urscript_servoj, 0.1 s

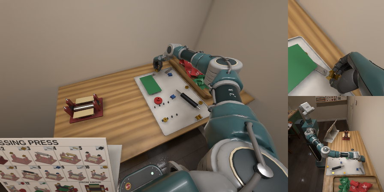R joints 80 50 -93 50 105 -42 -22, 703 -392 866, 0 0 -100, 96 27 0, 15, tips 15 33 124, 20 63 125, 3 62 125, -11 69 123, -27 78 111. Torso joints 675. Base. Head -23 52. Camera 123 -35 1390, 57 -24 -79, -39 -92 0
servoj([1.3962, 0.8694, -1.6287, 0.8797, 1.8283, -0.7337, -0.3804])
rq_move(215)
set_thumb([0.015, 0.033, 0.124])
set_index([0.020, 0.063, 0.125])
set_middle([0.003, 0.062, 0.125])
set_ring([-0.011, 0.069, 0.123])
set_little([-0.027, 0.078, 0.111])
set_torso([0.675])
set_base([0.000, 0.000, 0.0000])
set_head([-0.3990, 0.9060])

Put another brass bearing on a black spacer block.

servoj([1.4392, 0.8956, -1.6562, 1.0863, 1.7284, -0.7314, -0.2465])
rq_move(253)
set_thumb([0.016, 0.043, 0.121])
set_index([0.020, 0.058, 0.124])
set_middle([0.004, 0.058, 0.124])
set_ring([-0.011, 0.068, 0.123])
set_base([0.000, 0.000, 0.0003])
